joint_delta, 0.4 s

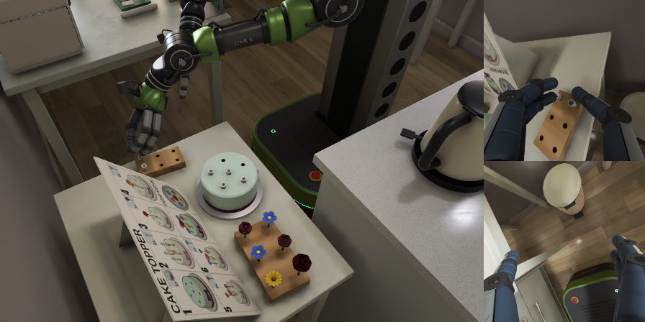R joints -3 -8 92 54 -54 90, 513 -112 28, 36 13 -92, -36 -89 -27, 126, tips 0 -75 146, 12 74 147, -12 74 147. L joints -20 23 58 -6 -39 102, 725 93 75, 64 50 -58, 25 -85 -45, 20, tips 0 19 146, 12 -18 146, -12 -18 146. Torso joints 560. Base. Camera 830 725 730, -34 -55 -77, -85 53 0

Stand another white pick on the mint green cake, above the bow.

Ri500500500m500500500 L497504472495524508501t500500500i500500500m500500500 B500500500
